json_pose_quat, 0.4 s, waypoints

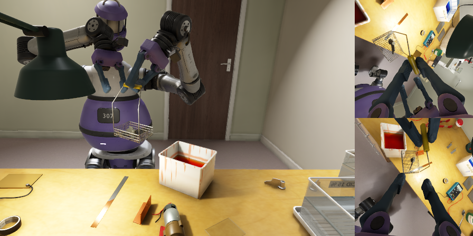R 558 143 273, 50 33 -80, 65 -76 10, 40. L 631 212 294, 32 -54 -78, 72 -40 57, 10. Camera 1204 307 386, -95 5 -31, 4 100 4
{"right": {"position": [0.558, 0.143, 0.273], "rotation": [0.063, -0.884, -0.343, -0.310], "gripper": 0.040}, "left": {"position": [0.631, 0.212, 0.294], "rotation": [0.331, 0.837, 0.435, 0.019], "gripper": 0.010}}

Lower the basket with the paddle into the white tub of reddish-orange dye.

{"right": {"position": [0.557, 0.143, 0.275], "rotation": [0.064, -0.884, -0.344, -0.309]}, "left": {"position": [0.653, 0.370, 0.279], "rotation": [0.341, 0.842, 0.417, 0.029], "gripper": 0.000}}
